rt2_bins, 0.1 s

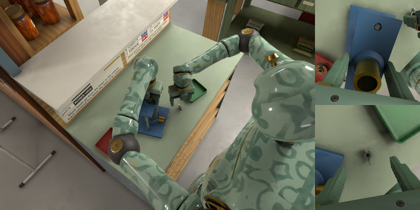R 437 -170 73, 0 0 -100, -57 -82 0, 74. L 501 -29 190, 0 1 -100, -91 -42 0, 58. Base. Camera 126 295 942, 38 -37 -85, -76 -65 -5

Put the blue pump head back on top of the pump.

0 128 128 128 128 128 128 83 128 128 126 128 128 128 145 128 128 128
